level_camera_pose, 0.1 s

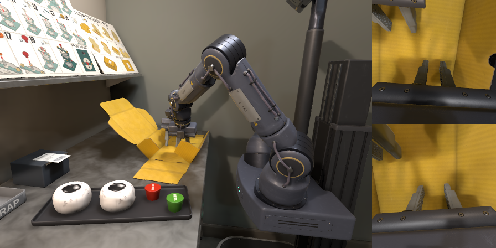R -57 348 1004, -5 97 -25, -98 -1 18, 40. L -1 333 916, 6 96 28, 98 0 -19, 22. Base. Camera 365, 1 24 97, 100 -3 0
R486587501495597475402499518040 L500583479506596528598500481022 B500500500

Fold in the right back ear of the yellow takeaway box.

R486589501495597475402500518040 L497586481505596527598500481060
